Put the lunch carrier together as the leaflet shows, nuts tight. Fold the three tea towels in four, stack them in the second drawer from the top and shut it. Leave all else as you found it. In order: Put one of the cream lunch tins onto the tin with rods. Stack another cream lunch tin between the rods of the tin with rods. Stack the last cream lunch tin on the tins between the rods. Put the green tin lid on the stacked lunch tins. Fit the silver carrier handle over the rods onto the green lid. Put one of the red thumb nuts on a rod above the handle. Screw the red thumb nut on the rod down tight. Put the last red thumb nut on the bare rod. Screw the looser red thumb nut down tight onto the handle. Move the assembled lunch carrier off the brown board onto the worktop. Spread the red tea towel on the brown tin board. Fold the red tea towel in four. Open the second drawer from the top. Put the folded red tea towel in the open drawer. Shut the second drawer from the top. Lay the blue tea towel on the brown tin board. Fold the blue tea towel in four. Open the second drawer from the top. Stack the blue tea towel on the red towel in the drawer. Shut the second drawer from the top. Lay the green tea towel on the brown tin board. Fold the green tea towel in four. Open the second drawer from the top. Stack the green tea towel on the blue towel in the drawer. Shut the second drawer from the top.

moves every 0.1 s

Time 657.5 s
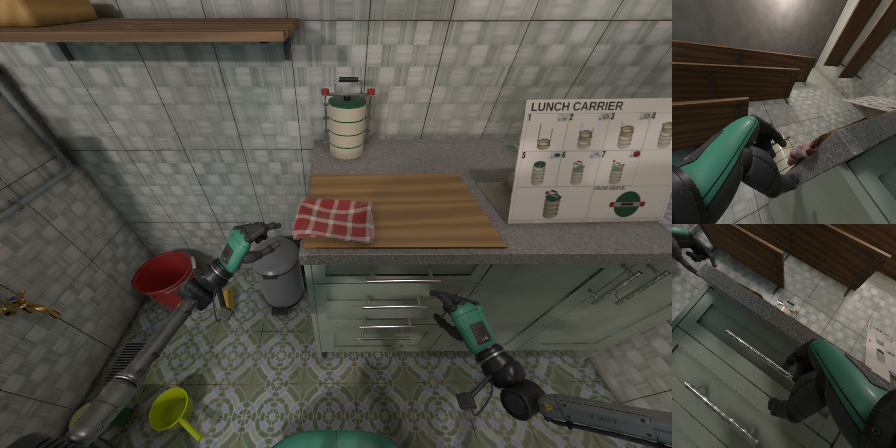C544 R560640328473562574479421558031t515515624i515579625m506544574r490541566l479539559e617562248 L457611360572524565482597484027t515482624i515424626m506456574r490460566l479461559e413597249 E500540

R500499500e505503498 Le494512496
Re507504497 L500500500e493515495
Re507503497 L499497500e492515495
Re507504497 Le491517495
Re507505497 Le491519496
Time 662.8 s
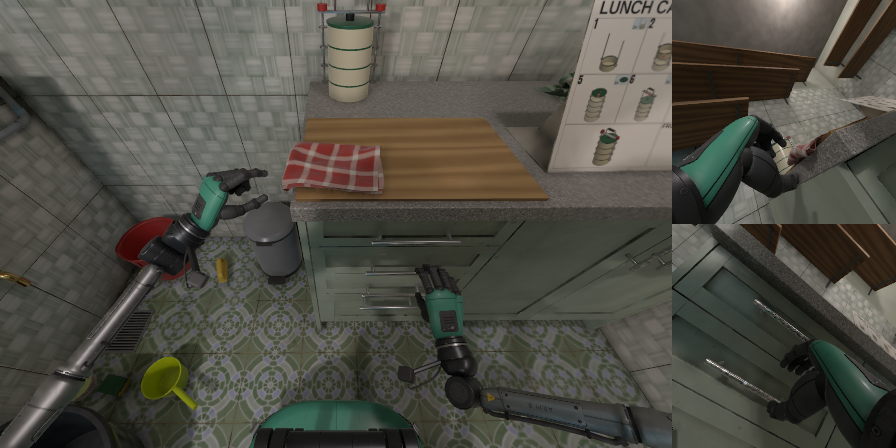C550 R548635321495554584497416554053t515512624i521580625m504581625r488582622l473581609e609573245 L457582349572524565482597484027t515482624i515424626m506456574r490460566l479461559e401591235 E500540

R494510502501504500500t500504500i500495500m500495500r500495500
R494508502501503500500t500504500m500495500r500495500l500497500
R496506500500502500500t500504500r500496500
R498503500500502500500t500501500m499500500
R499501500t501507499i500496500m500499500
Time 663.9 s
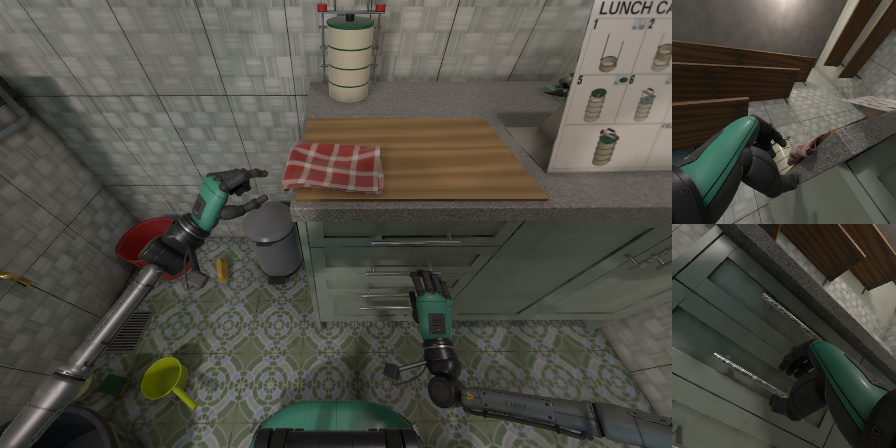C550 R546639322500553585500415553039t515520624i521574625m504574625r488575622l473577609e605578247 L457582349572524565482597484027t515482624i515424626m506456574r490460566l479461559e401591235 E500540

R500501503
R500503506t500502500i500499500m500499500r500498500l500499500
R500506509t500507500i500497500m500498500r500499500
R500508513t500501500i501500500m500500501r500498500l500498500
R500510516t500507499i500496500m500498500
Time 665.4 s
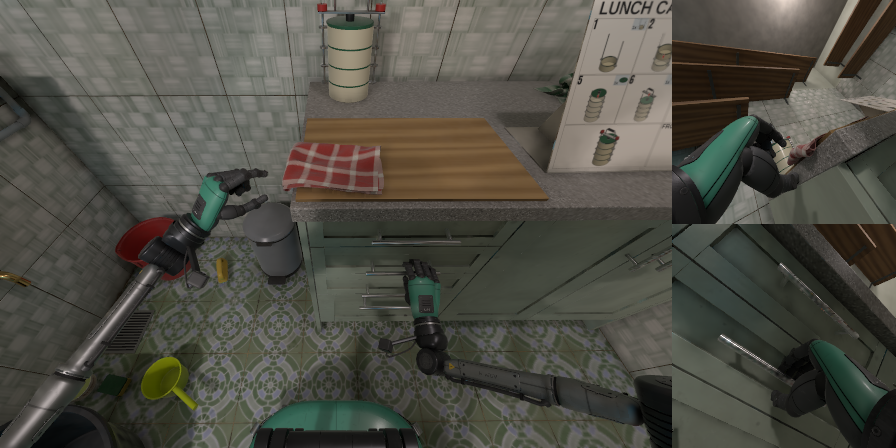C550 R546648335500553585500415553028t515525624i521569626m504569625r488569622l472571609e597583252 L457582349572524565482597484027t515482624i515424626m506456574r490460566l479461559e401591235 E500540

Rt500502500i500496500m500498500r500497500l500497500
Rt500504500i500494499m500495500r500495500l500495500
Rt500504500i500494500r500495500l500495500
Rt500504500i500494500m500495500r500495500l500495500
Rt500503500m500495500r500495500l500494500
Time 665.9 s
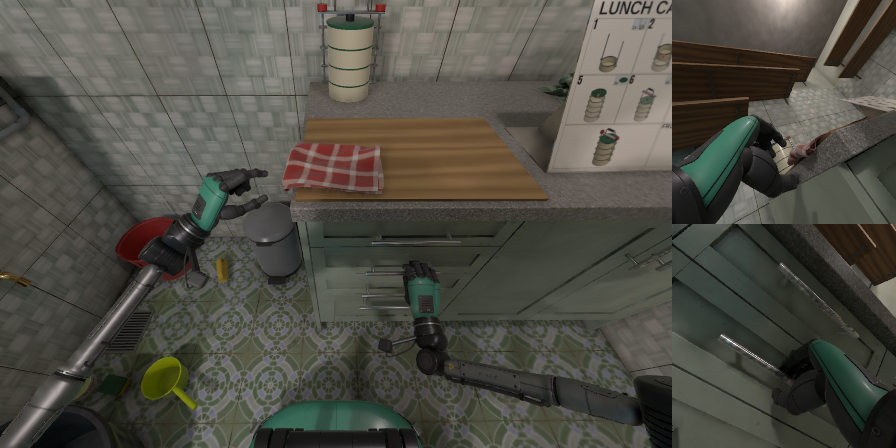C550 R546648335500553585500415553018t515529624i521562626m504564625r488563622l472566609e597583252 L457582349572524565482597484027t515482624i515424626m506456574r490460566l479461559e401591235 E500540

Rt500503500i500494500m500495500r500495500l500494500
Rt500503500i500494500m500495500r500494500l500494500
Rt500504500i500494500m500495500r500494500l501500500
Rt500504500i500494500m500495500r500494500
Rt500504500i500498499m500495500r500494500
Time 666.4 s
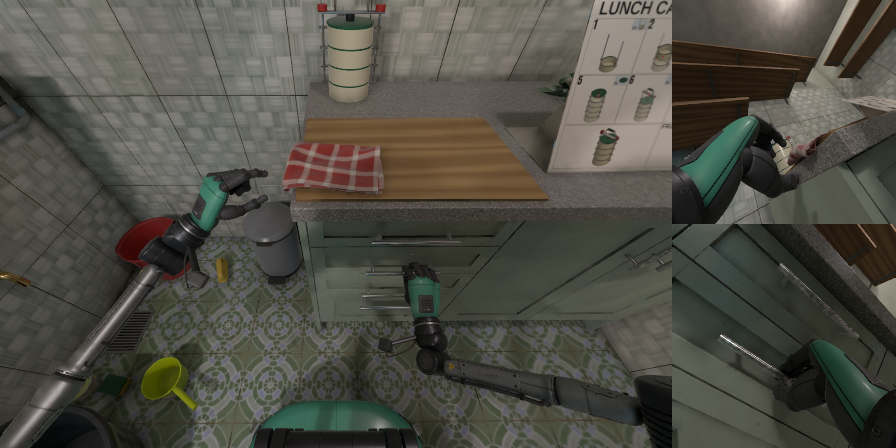C550 R546648335500553585500415553005t515535624i521556627m504555625r488555622l473562610e597583252 L457582349572524565482597484027t515482624i515424626m506456574r490460566l479461559e401591235 E500540

Rt500504500m500495500r500499499
Rt499504500m500496500
Rt499504500r500501499
Rt500504500i500499500
Rt500503500i500499500l500499500
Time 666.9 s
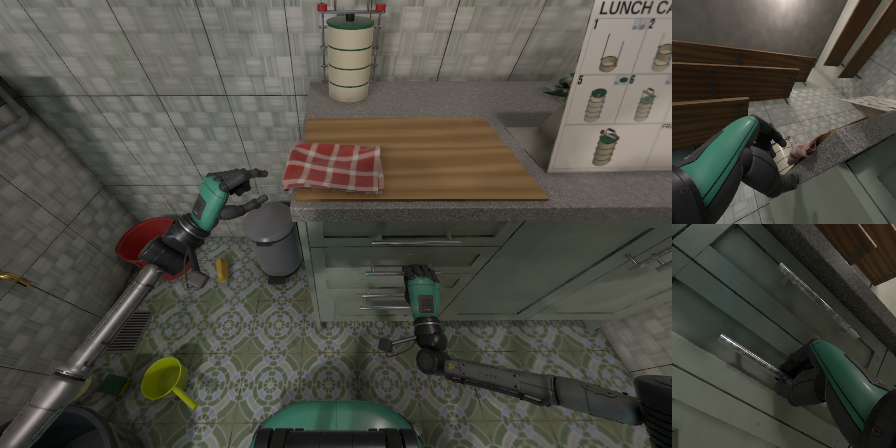C550 R546648335500553585500415553000t515541624i521555626m504551626r487556622l473563610e597583252 L457582349572524565482597484027t515482624i515424626m506456574r490460566l479461559e401591235 E500540

Rt501507497i500495498m500498498r500498499
Rt502517492i499489495m500495497r500497499l500498499
Rt504527486i499484493m501492496r501495498l500497499
Rt504527486i499484493m501492496
Rr501496498
Rm500493496
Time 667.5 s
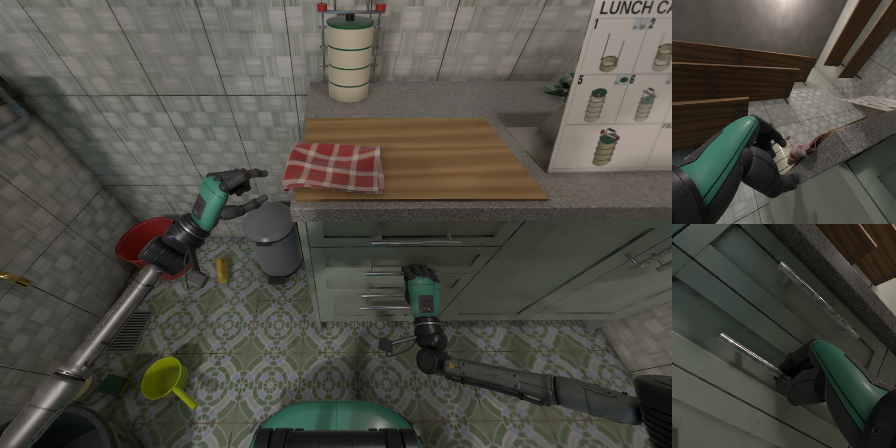C550 R546648335500553585500415553000t516545622i524553625m505549624r488554621l473562609e597583252 L457582349572524565482597484027t515482624i515424626m506456574r490460566l479461559e401591234 E500540

Rt503525486i496484493
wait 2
Rt504526486r500497499
Rr500498499 L500499499
Ri503482492
hold
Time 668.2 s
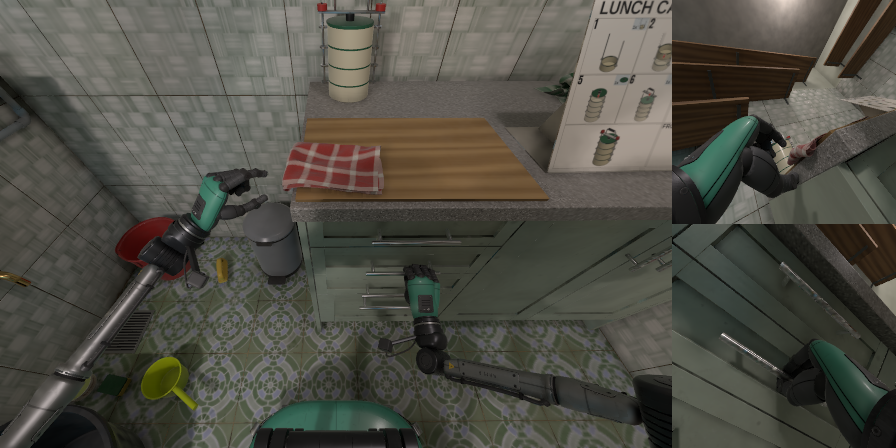C550 R546648335500553585499415553000t515545622i517554625m504548624r488554621l472562609e597583252 L457582349572524565482597484027t515482624i515424626m506456574r490460566l479461559e401591234 E500540

hold
R500499496m501493497
R500499493i500483493
R500498490
R500498486i500483492m501493496
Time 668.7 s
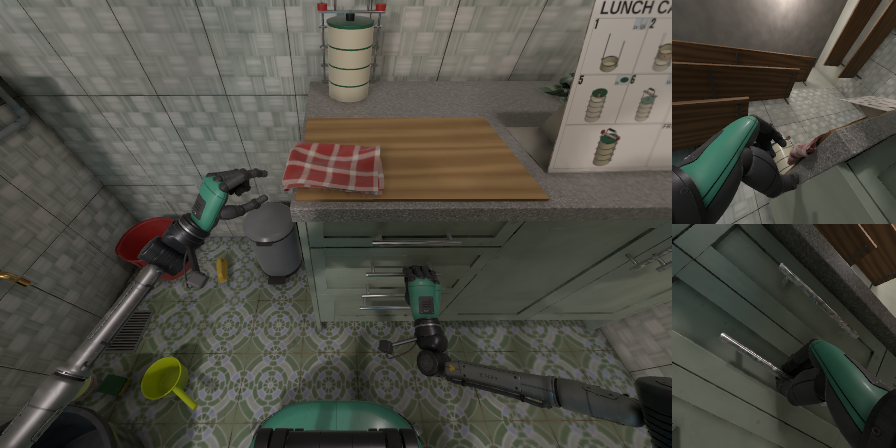C550 R546648334500553585500415553000t515546622i519554625m504548625r488554621l473562609e597583251 L457582349572524565482597484027t515482624i515424626m506456574r490460566l479461559e401591234 E500540

R500499483t503526486i500482492m501492496
R500499482
R500498484e504498497
R500498487i498484493m500493496
R499499490
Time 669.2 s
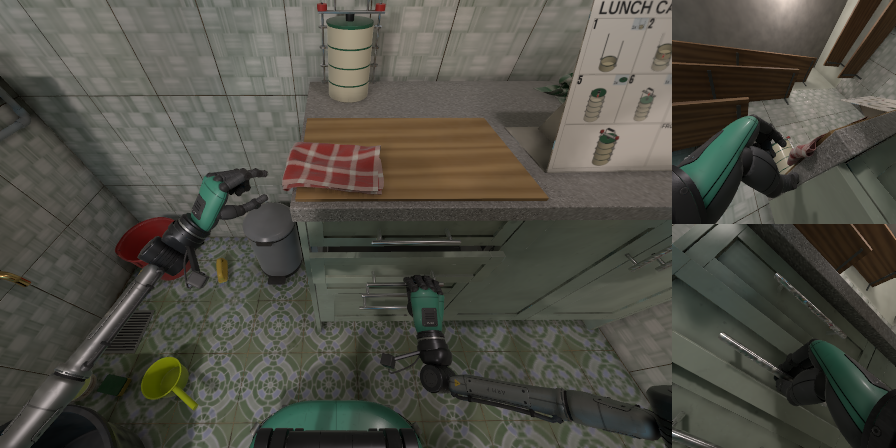C550 R546648327500554584500416554000t516546622i523553625m505547624r488554621l473562609e599582249 L457582349572524565482597484027t515482624i515424626m506456574r490460566l479461559e401591234 E500540

R499499493
R499499494
Rr500499500
Rt502526486
hold
hold
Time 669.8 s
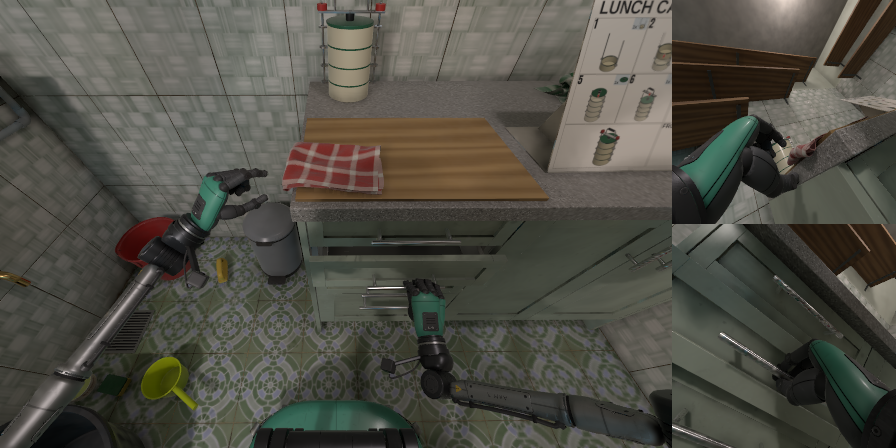C550 R546648325500553585500415553000t516546622i526552625m504546624r488553621l473562609e599582248 L457582349572524565482597484027t515482624i515424626m506456574r490460566l479461559e401591234 E500540

R499498496
R499498491
R499498483i494484492r500498499l501498500
R499498476
R499498469
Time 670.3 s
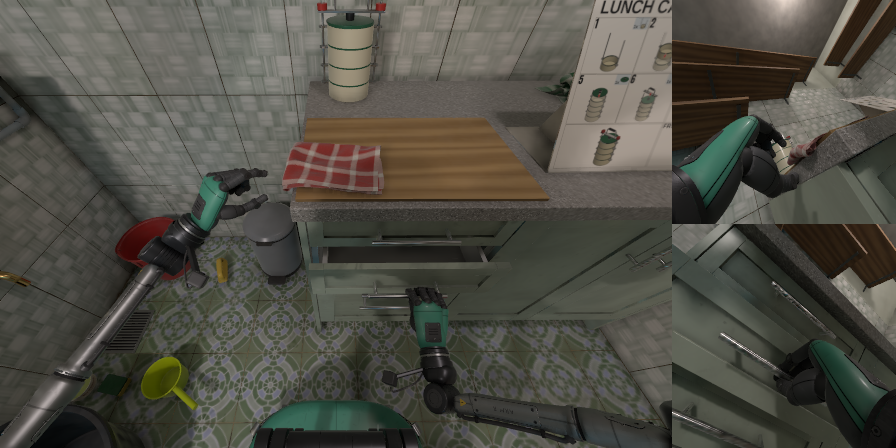C550 R546648320500554584500416554000t515546622i523552625m504546624r487553621l473562609e600582246 L457582349572524565482597484027t515482624i515424626m506456574r490460566l479461559e401591234 E500540

R500498465l501497499
R500498464
R500498464e504499490
R500498464l501498499e503499491
R500498464
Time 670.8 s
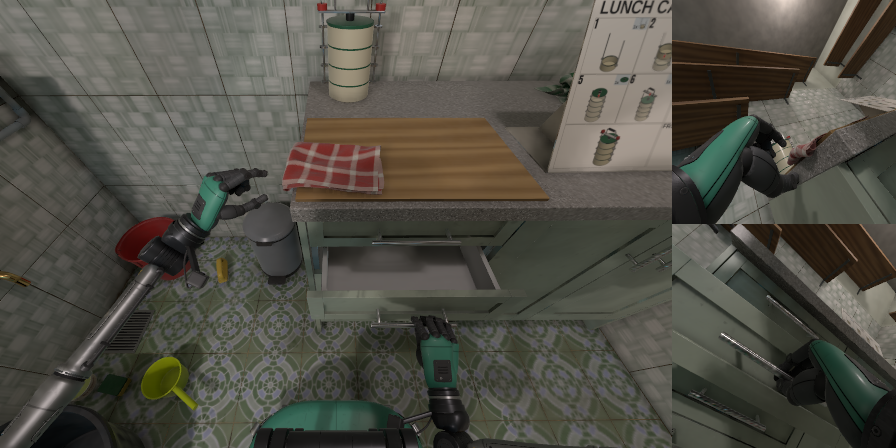C550 R546648302500554584500416554000t515546622i523552625m504546624r487553621l473562609e603582240 L457582349572524565482597484027t515482624i515424626m506456574r490460566l479461559e401591234 E500540

R500498464t502526485l501499500
R500498464r501499500
R500498464m501493496
R500498465i497483492
R500498465r500498499
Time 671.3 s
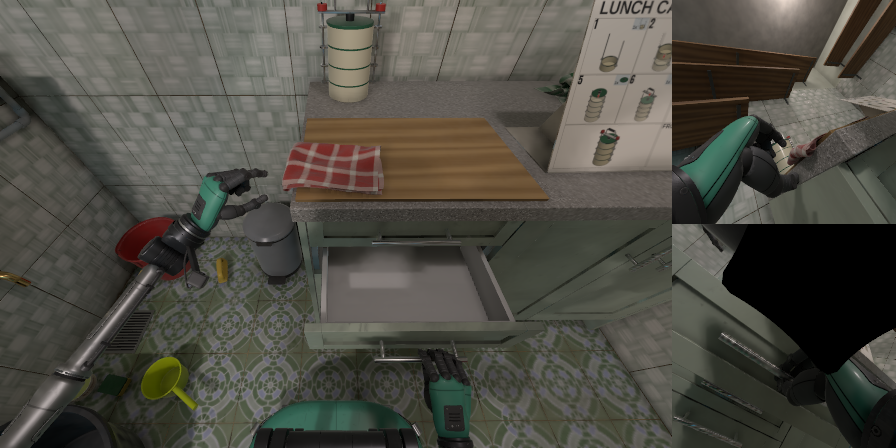C550 R546648282500554584500416554000t514546622i520553625m503546624r488553621l473562609e603582233 L457582349572524565482597484027t515482624i515424626m506456574r490460566l479461559e401591234 E500540

R500498465
R500498467t505526486i501483493
R500498472r500499500l500498499
R500498481
R500498488e501500491
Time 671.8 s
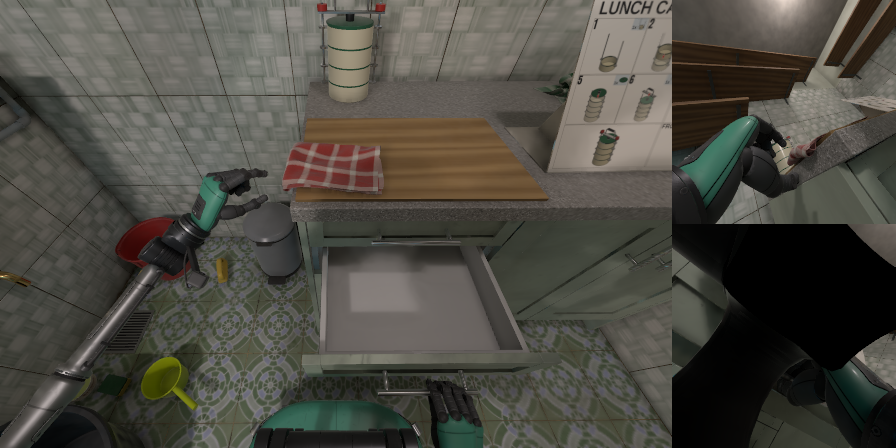C550 R546648269500553585500415553000t514546622i517554625m503546624r488553621l473562609e603583228 L457582349572524565482597484027t515482624i515424626m506456574r490460566l479461559e401591234 E500540

R500498494i503482492l500499500
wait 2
Rl499498500
hold
L501500501
Rl500497500 L503500504500501500500
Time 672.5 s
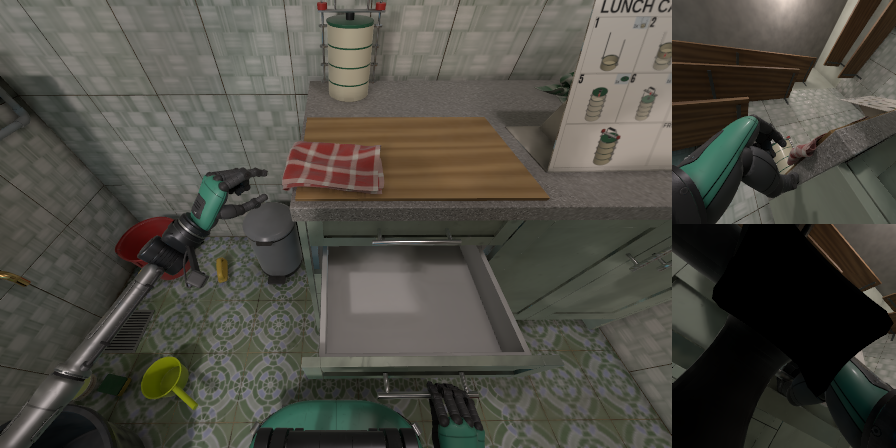C550 R546648268500553585500415553000t514546622i517554625m503546624r488553621l472562609e603583226 L457582349572524565482597484027t515482624i515424626m506456574r490460566l479461559e401591235 E500540

L507499507
L510499511500502500500
Rl500496499 L513499514500502500500
Rt504526486 L515499516500502500500
Ri503481491 L516498517500502500500
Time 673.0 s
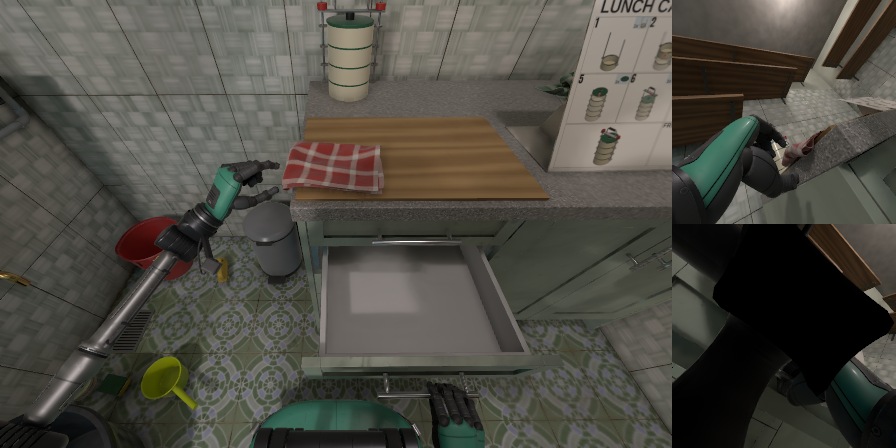C550 R546648268500553585500415553000t514546622i517554625m503546624r488553621l472561610e603583226 L463582355574524563482597485027t515482624i515424626m506456574r490460566l479461559e404591243 E500540

L516498517500502501500t500499500i499501500
L515498516500503501500
Rt505526486i502482492l499496499 L513498514i500502500
L509495510500501500500t500499500i500501500
L505492505i500502500
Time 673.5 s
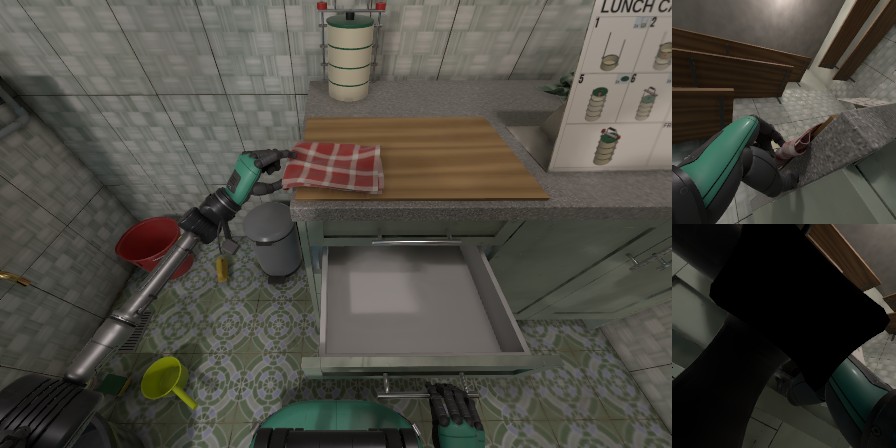C550 R546648268500553585499415553000t515546622i520553625m503546624r488553621l472561609e603583226 L471581363576524560481597485026t515481624i515425626m506456574r490460566l479461559e408590253 E500540

Ri499483492l500496499 L501491501t500499500
Ri499484493 L500490500t500498500
Ri497485493 L500490500t501496500i501505499
Rt502526486i494488494m501495497r500497499 L501491499t501491499i501510498m500500497r500499498l500500498
Ri495487494 L502492499t501488498i501513497r500500497
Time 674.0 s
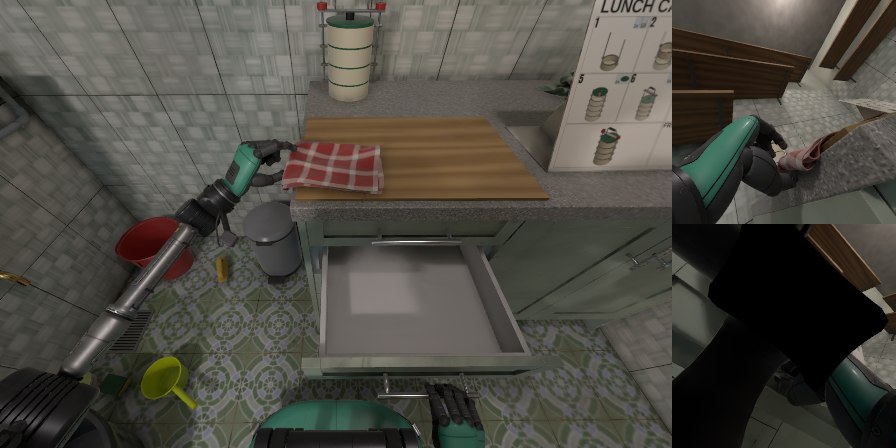C550 R546648268500553585500415553000t514546622i520553625m504545623r488552621l472561609e603583226 L471576364576524560481597485021t514479624i516430625m506457574r490460565l479461559e407589254 E500540

Ri500483492 L503492499i501509498m500500497l500500497
R500498499 L505492499t501501500i499495501m500500502r500500502l500500502
Ri498484493 L505495499i499493502m500500503
Rt503526486 L505497500t500505502m500500502r500500502l500500502
Ri500483492 L505498500t500502501i499498501m500500501l500500501
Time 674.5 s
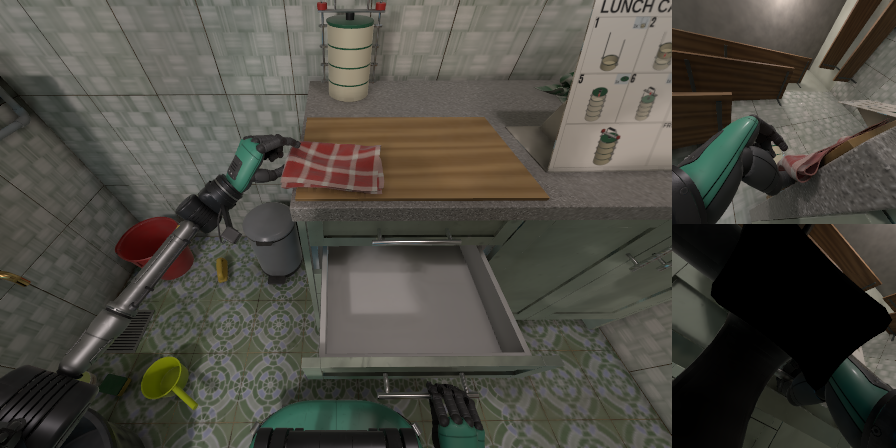C550 R546648268500553585499415553000t514546622i517554625m503546623r487551621l471561609e603583226 L473573364576524560481597485017t515476624i515431625m506457574r490460566l479461559e407589255 E500540

Rt505526486i503481491 L505498500t501495500i500503500l500500499
Rt504526486 L506499500t501498500i500501500l500501500
Ri499483492 L505499500
L504499500t502496500i500502500l500500501
Rt503526486i499484493l501496499 L502500500t502494499i500504499l500499500
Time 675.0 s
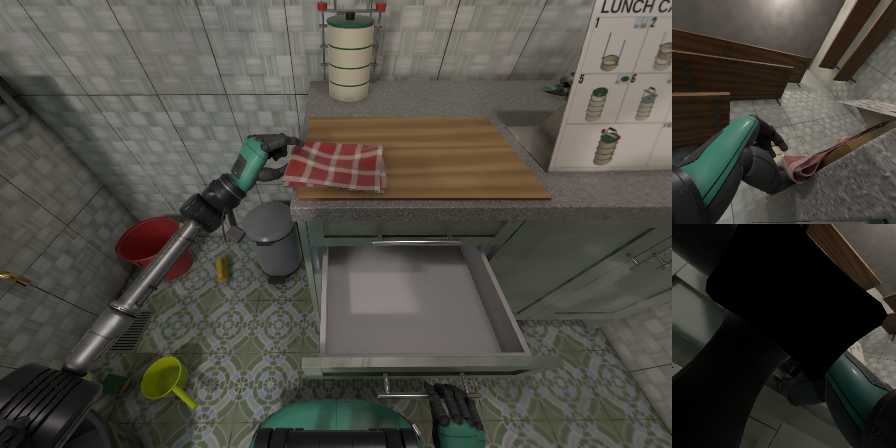C550 R546648268500553585499415553000t515546622i524552625m504545623r487551621l472560609e603583226 L475573364576525560480597485017t513476625i515432625m506457574r491460566l479461559e408589255 E500540

Ri496487494r501498499 L501501499t503489498i501509498m500500497r499499498l500499498
Rl501496499 L500501499t503484496i502513496r500500497l501500497
Rm501496498 L499502499t501490498i501508498m500500497r500500497l501500497
Ri495487494 L499502499t501492498i501508498m500500497r500500497l501499497
Ri496486494 L499503499t499505503i498495503m500500503r500500503l500500503
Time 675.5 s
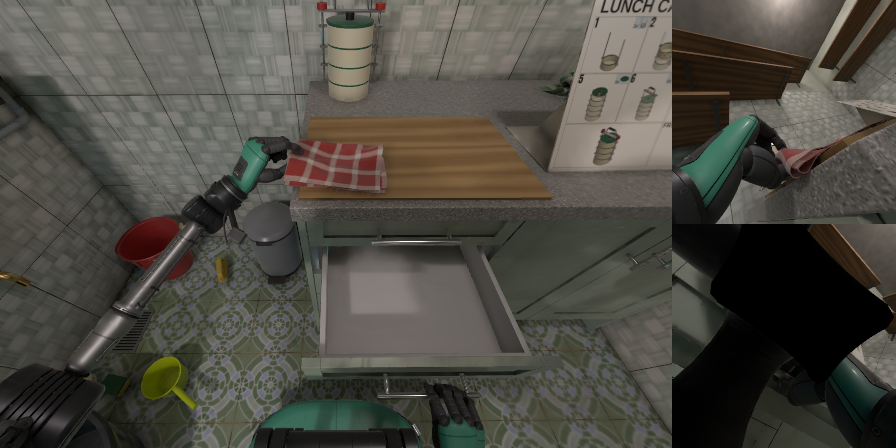C550 R546648268500553585500415553000t515546622i523552625m504545623r488550620l472560609e603583226 L475574364576524560481597485000t516462622i517444622m506457570r490460562l479460556e408589255 E500540

Rl502497499 L499502499t499504503
Ri497485493m501496498 L499502499t499502502i499497502
L499502499t500496501i500502501
Rl501498499 L499502499t500494500
Rt505526486i503482492m500495497l503498499 Lt500494500i501504500
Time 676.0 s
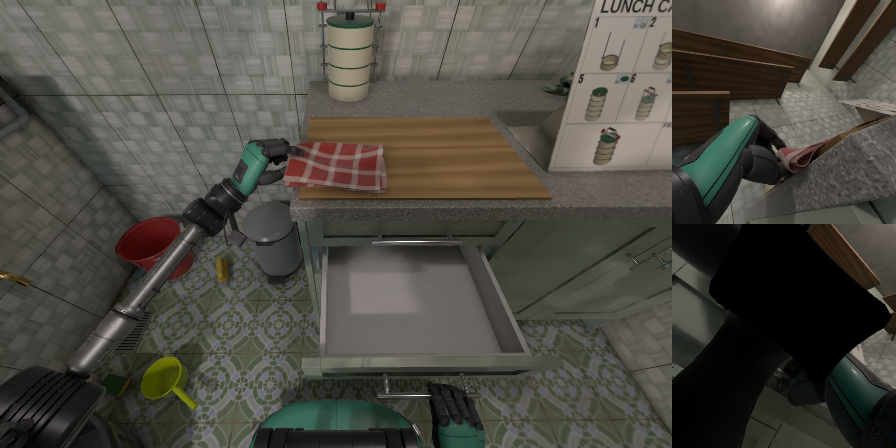C550 R546648268500553585500415553000t514546622i516554625m505545624r488550621l473560609e603583226 L475576364576524560481597485000t515463625i516442626m506457574r490460566l479461560e408590254 E500540

Lt500494500i501506500
Rl502498500 Lt500494500
Rl501499500 Lt500494499i501506499
Lt500493499i501508498
Lt500495498i501506498
Lt501488496i502512496m500500499r500500499l500500498
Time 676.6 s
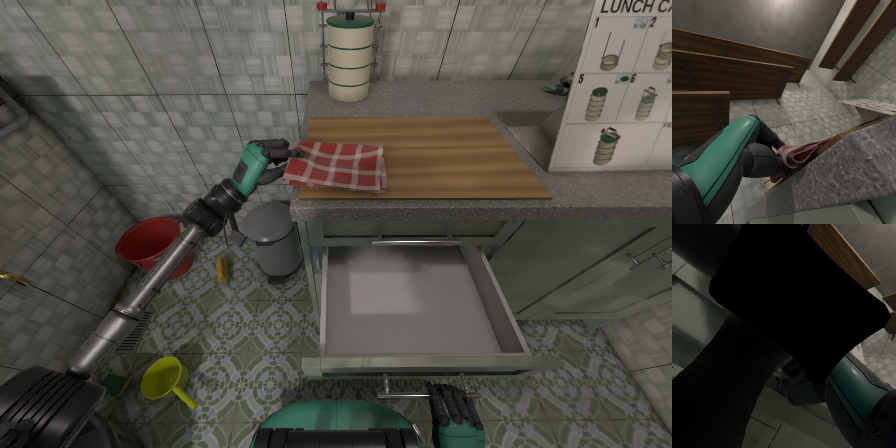C550 R546648268500553585500415553000t514546622i519553625m504545623r488550621l474561609e603583226 L475576364576524560481597485000t515460626i516444627m506457574r490460566l479461560e408590254 E500540

Lt501482493i503518493m500500497r500500497
Lt501480492i503520492l501500497
Lm500500497r500500497
Lm500500497r500500497l501499497
Lm500500497
Rm501495497r500499500l500498499 Lm500500497r500500497l500500498
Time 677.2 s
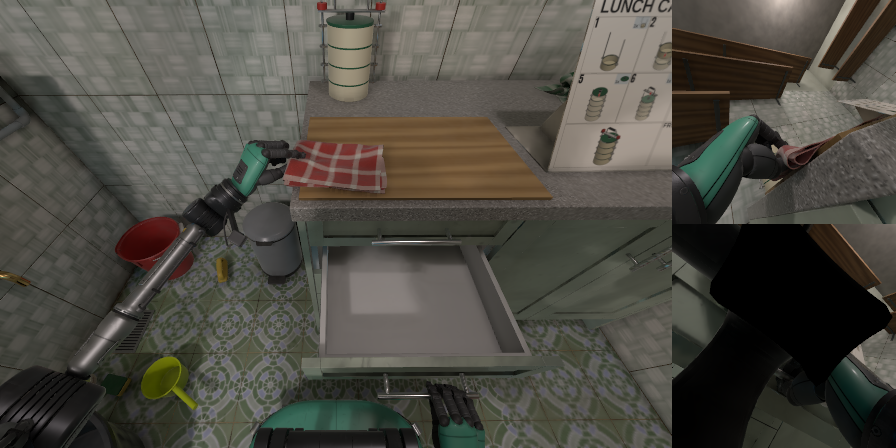C550 R546648268500553585500415553000t514546622i519553625m504545623r488551621l474561609e603583226 L475576364576524560481597485000t517459625i520445627m506457568r491460561l479460555e408590254 E500540

L500498500499501501500m500500497r500500497l500500498
L501495499498501503500m500500497l500500498
Rr500498499l501499500 L503489499496502505500m500500497r500499497l500499498
L505484499494504508500l500499498
L506481499493505510500m500499498
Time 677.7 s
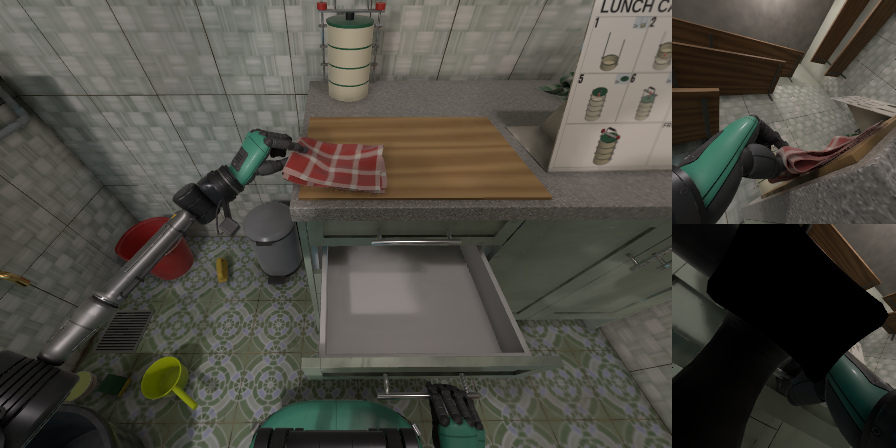C550 R546648268500553585500415553000t515546622i519553625m505545623r488550621l474561609e603583226 L477571364576535555471594480000t517460625i520445627m506457564r491459557l479459552e402584257 E500540

L506479499493505512500r499499499
L508475498492505512500m500499499l500499499
L510472498492505512500m500499499r499498499
L511472498492505512500
Rl500499500 L512472497492505513500
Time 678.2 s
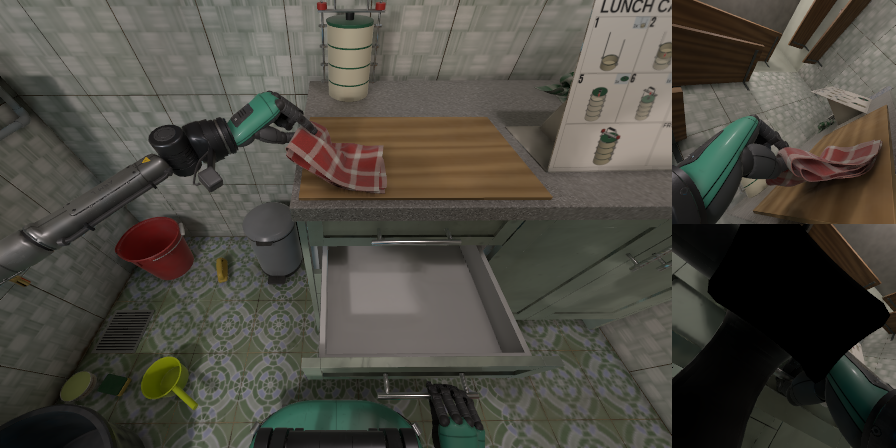C550 R546648268500553585500415553000t515546622i519553625m505545623r488550621l474561609e603583226 L481559363571556543452583471000t517460625i520445627m506455563r490458556l478458551e389560269 E500540

L512474497493505513500e495453520
L512476497495506513500
Rl500498499 L514476496495506512500
L515474496495506511500
L517472496496506511500
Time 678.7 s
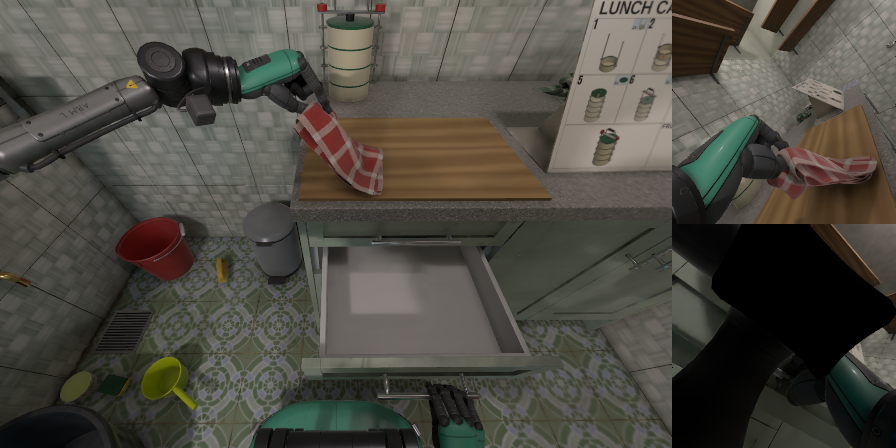C550 R546648268500553585500415553000t515546622i519553625m505545623r488550621l473561609e603583226 L489545361559576528431565470000t517460625i520445627m506455563r490457556l478458551e389539279 E500540

Rl501499500 L518472496496505511500
L518472495496505511500
L517472495496505511500
L518472496496506510500
L518472496496505510500
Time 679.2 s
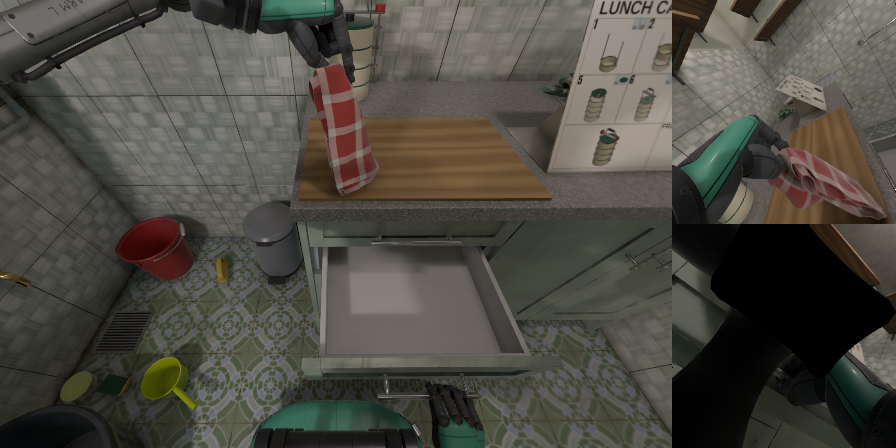C550 R546648268500553585500415553000t515546622i519553625m505545623r488550621l474561609e603583226 L499531359546588516417548473000t517460625i520445627m506455563r490457556l478458551e399523288 E500540

L516475496497505510500
L513478496497504508500
L509484497498503505500
L506490499499502503500
hold
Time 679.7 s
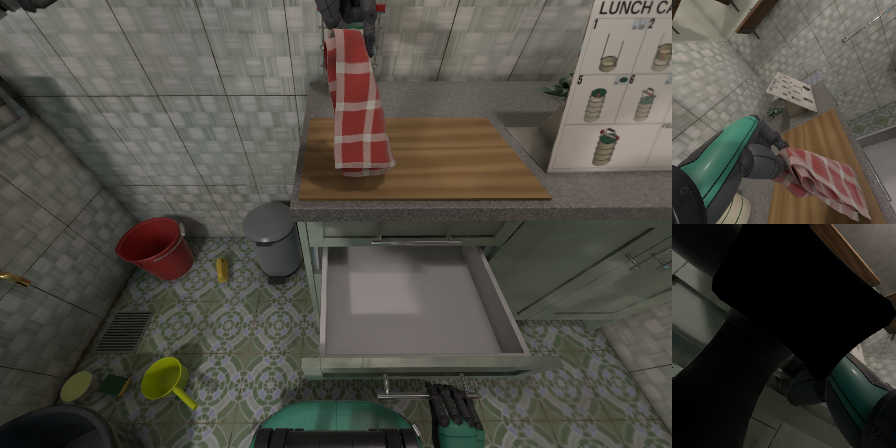C550 R546648268500553585500415553000t515546622i519553625m505545623r488550621l474561609e603583226 L504523358536593510411538476000t517459625i520445627m506455563r490457556l478458551e410514292 E500540

L500498499
hold
hold
hold
hold
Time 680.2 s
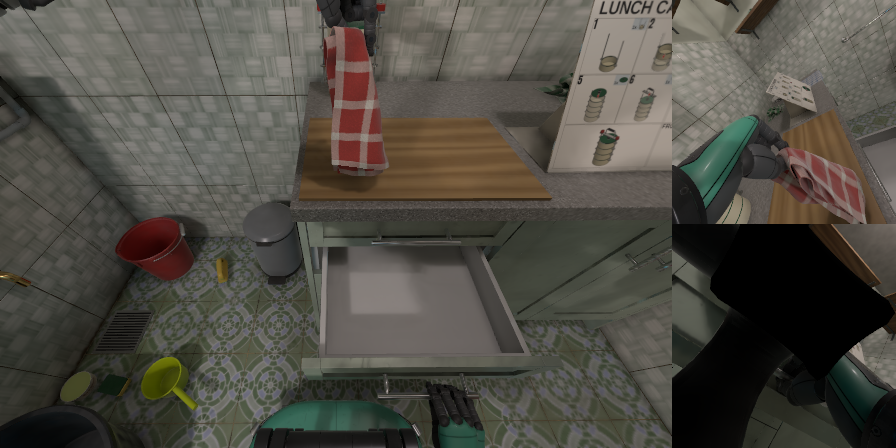C550 R546648268500553585500415553000t515546622i519553625m505545623r488550621l474561609e603583226 L504522358536593510410538476000t517459625i520445627m506455563r490457556l478458551e410514292 E500540

hold
hold
hold
hold
Rl500499500
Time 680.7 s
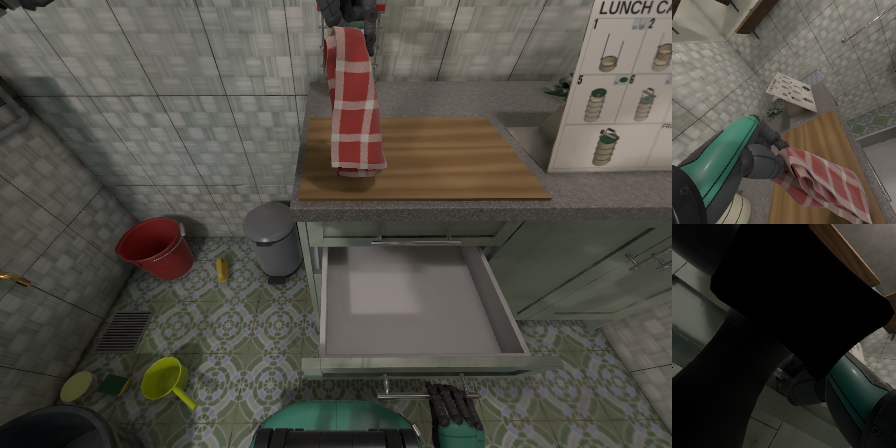C550 R546648268500553585500415553000t515546622i519553625m505545623r488550621l474561609e603583226 L504522358536593510411538476000t517459625i520445627m506455563r490457556l478458551e410514292 E500540

hold
hold
Rl500498499
hold
Ri501481491
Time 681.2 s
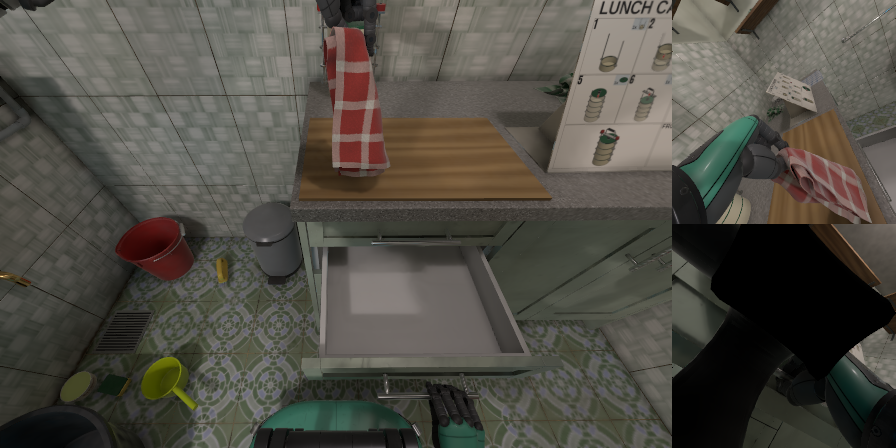C550 R546648268500553585500415553000t515546622i519553625m505545623r488550621l473561609e603583226 L504522358536593510411538476000t517459625i520445627m506455563r490457556l478458551e410514292 E500540

Rl501499500
hold
hold
hold
hold
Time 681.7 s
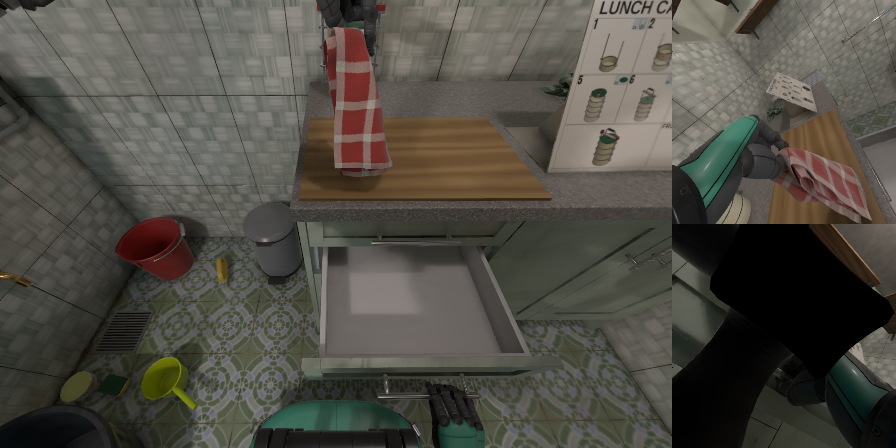C550 R546648268500553585500415553000t515546622i519553625m505545623r488550621l474561609e603583226 L504522358536593510411538476000t517459625i520445627m506455563r490457556l478458551e410514292 E500540

hold
hold
hold
hold
hold
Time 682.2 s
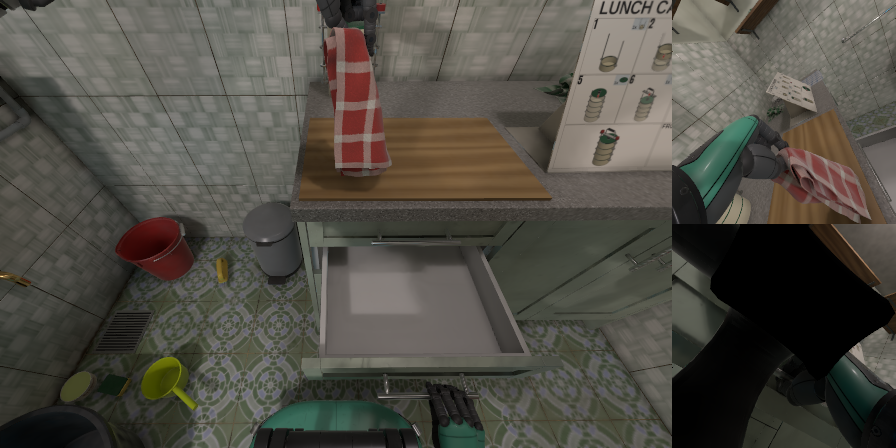C550 R546648268500553585500415553000t515546622i519553625m505545623r488550621l474561609e603583226 L504522358536593510411538476000t517459625i520445627m506455563r490457556l478458551e410514292 E500540

hold
hold
hold
hold
hold
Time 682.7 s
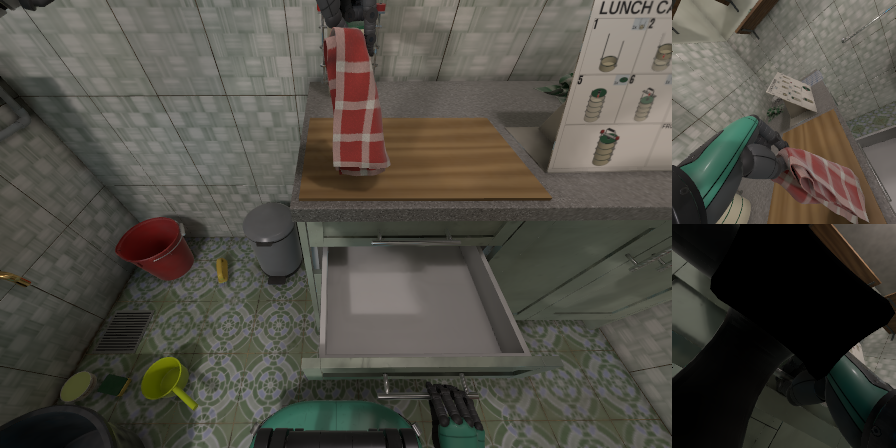C550 R546648268500553585500415553000t515546622i519553625m505545623r488550621l474561609e603583226 L504522358536593510411538476000t517459625i520445627m506455563r490457556l478458551e410514292 E500540

hold
hold
hold
hold
hold
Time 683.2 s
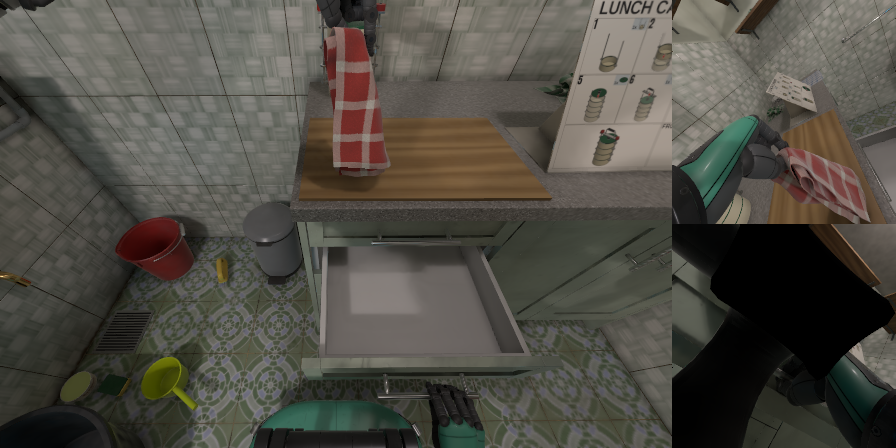C550 R546648268500553585500415553000t515546622i519553625m505545623r488550621l474561609e603583226 L504522358536593510411538476000t517459625i520445627m506455563r490457556l478458551e410514292 E500540

hold
hold
hold
hold
hold
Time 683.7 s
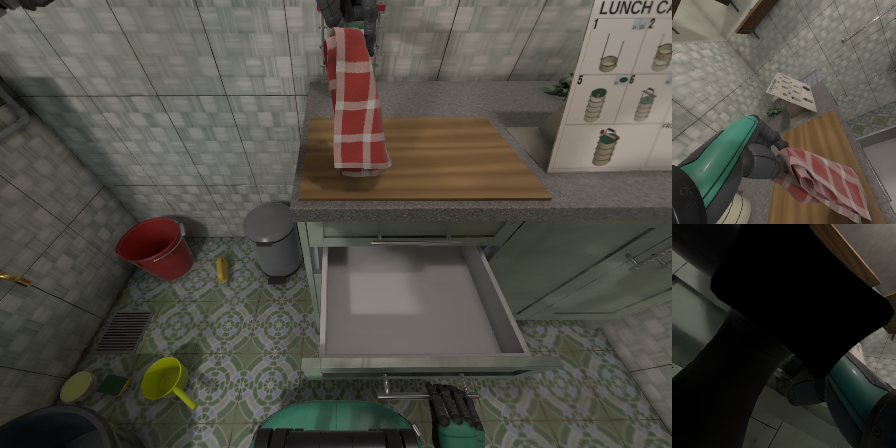C550 R546648268500553585500415553000t515546622i519553625m505545623r488550621l474561609e603583226 L504522358536593510411538476000t517459625i520445627m506455563r490457556l478458551e410514292 E500540

hold
L501500496500500501500
L504500491500501501500
L508499484500502502500
L512500477499502503500
